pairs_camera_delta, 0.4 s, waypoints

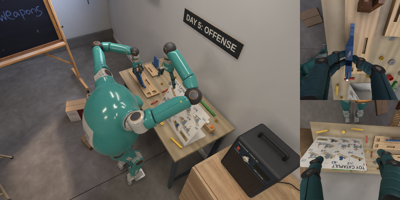R 112 -134 1184, 0 66 75, -56 -62 55, 126, tips 0 -75 146, 12 74 147, -12 74 147. L -100 -233 1619, 10 67 74, 88 -40 25, 7, tips 0 11 145, 12 -13 146, -12 -13 146. Base. Camera 1204, -1 -66 -75

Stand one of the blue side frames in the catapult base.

R: position x=+0 y=+0 z=+0 | L: position x=+9 y=+5 z=+0 rotation rx=+2.2 ry=-3.2 rz=+3.3 grip=-7 thumb thumb_x=+0 thumb_y=-32 thumb_z=-20 index index_x=+0 index_y=+29 index_z=-16 middle middle_x=+0 middle_y=+28 middle_z=-15
